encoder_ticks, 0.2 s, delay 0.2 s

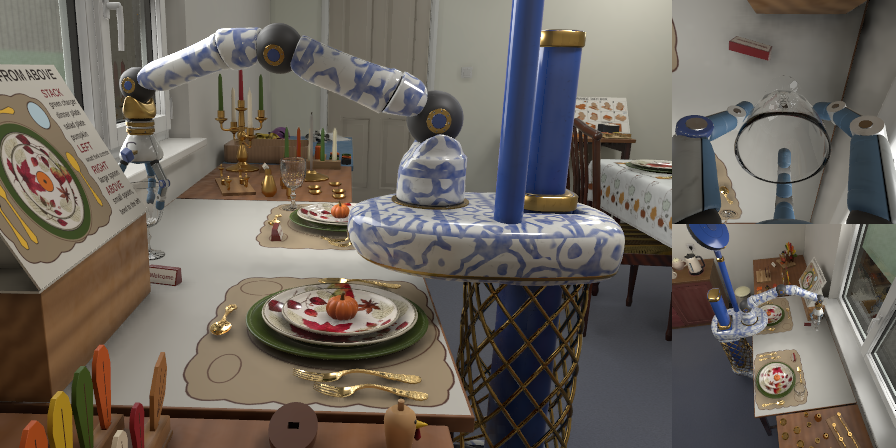R joints 0 62 -20 51 19 70 15, 681 -88 159, 1 0 -100, 86 -52 0, 74, tips 0 -46 147, 38 22 147, -38 22 147. Torso joints 559. Base. Camera 266 1224 457, -1 -97 -25, -100 0 2
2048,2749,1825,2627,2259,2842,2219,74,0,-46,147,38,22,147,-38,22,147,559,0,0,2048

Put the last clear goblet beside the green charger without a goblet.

2051,2722,1823,2595,2251,2899,2227,60,0,-32,144,21,12,142,-21,12,142,559,0,0,2048
